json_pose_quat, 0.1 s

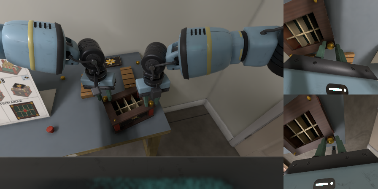R 426 -39 97, -1 0 -100, 28 -96 0, 31. L 452 153 96, 0 0 -100, 4 100 0, 31. Base. Head 0 50. Camera 92 0 542, 64 0 -77, 0 -100 0
{"right": {"position": [0.426, -0.039, 0.097], "rotation": [0.000, -0.990, -0.140, 0.003], "gripper": 0.031}, "left": {"position": [0.452, 0.153, 0.096], "rotation": [0.001, 0.022, 1.000, 0.002], "gripper": 0.031}, "base": [0.000, 0.000, 0.000], "head": [0.000, 0.871]}

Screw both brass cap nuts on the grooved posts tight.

{"right": {"position": [0.426, -0.038, 0.098], "rotation": [-0.001, -0.920, -0.392, 0.003]}, "left": {"position": [0.452, 0.153, 0.097], "rotation": [0.001, -0.233, 0.972, 0.002]}, "head": [0.002, 0.870]}
